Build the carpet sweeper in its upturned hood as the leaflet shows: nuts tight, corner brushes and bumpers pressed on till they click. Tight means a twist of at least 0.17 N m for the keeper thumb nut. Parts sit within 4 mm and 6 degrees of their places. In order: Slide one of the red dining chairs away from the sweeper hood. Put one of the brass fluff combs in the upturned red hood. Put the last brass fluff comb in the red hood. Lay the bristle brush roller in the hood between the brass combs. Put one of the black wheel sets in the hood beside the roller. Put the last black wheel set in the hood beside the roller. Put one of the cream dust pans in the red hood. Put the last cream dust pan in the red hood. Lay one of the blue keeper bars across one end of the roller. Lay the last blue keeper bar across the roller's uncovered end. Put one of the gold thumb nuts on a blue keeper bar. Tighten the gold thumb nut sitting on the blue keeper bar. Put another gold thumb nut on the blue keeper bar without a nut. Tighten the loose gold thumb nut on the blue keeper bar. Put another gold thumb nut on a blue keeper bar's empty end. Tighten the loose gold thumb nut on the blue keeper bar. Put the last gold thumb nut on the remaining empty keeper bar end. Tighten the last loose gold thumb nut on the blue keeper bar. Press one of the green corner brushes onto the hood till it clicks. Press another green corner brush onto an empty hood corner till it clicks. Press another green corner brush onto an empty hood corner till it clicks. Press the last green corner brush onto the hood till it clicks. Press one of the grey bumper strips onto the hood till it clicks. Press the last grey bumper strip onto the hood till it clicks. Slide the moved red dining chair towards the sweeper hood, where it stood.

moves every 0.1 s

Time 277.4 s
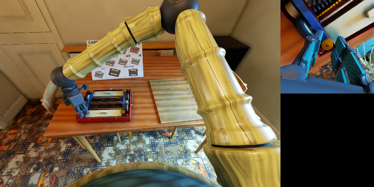C545 R419632343500600500569500427029e527521354 E492544

R513478501500503500500e518489498
R527476502500505500503e530483497
R541482503500506500500e541483497
R550492504500506500500e548487497
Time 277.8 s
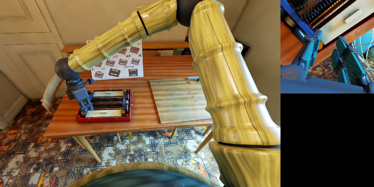C545 R430623344500600501564501423032e540515353 E492544

R554499505499505500500e550491497
R555501505499505499500e551493496
R555502504500506499500e551495495
R555502504500506499503e551496493
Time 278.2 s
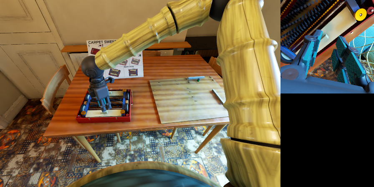C545 R454623346500600501557501418032e562511351 E492544

R555502505500506499500e552497490
R555502505500505499504e552499488
R555502504499505499500e553501486
R555502504499506499500e553502484
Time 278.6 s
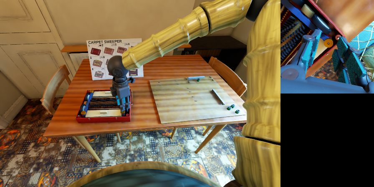C545 R478624349500600500550500413036e586511346 E492544

R555502505500506499500e553504482
R555502506500506499500e554505479
R556502505500506499503e553507476
R556502505500505499500e553510474
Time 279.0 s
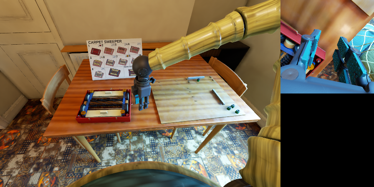C545 R503625351499600500541500409039e611514337 E492544

R555502504500505499500e552512472
R555502505500506499500e551514469
R555501505500506499500e551517466
R555501505500506499500e549520464
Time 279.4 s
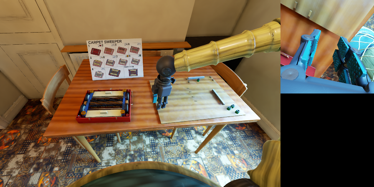C545 R527625353499600500533500406039e635521324 E492544

R556502505500506498503e547523463
R556502505500506498500e545526461
R556502505500505499500e543529458
R556502505500505499500e540533458
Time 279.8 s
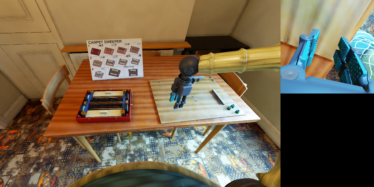C545 R552626356499600500525500403042e656533306 E492544

R555502505500506499500e537537458
R555502505500506498500e534542458
R556502505500506498500
R556502505500506498503
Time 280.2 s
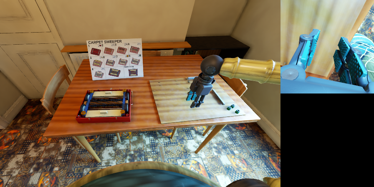C545 R576627358499600500517500401042e672553286 E492544

R556502505500506498500
R556502505500506499500
R556502505499506499500
R556502505499505498500e507549472
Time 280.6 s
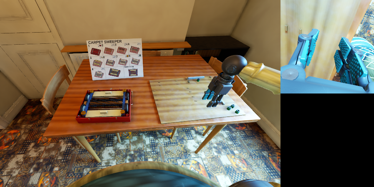C545 R600627361498600500508500400045e680579270 E492544

R556502505500505498500e503542474
R556503504500505498503e502533475
R551505504500505498500e500525481
R544508503499505498500
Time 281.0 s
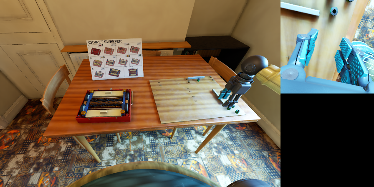C545 R623629363499600500501500400048e681595259 E492544

R529509503500504498500
R514510501
R505505501500501499500
hold
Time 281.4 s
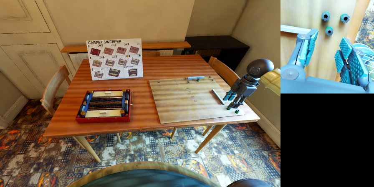C545 R631633364499600500497500400048e680599256 E492544

hold
R498499499
hold
hold
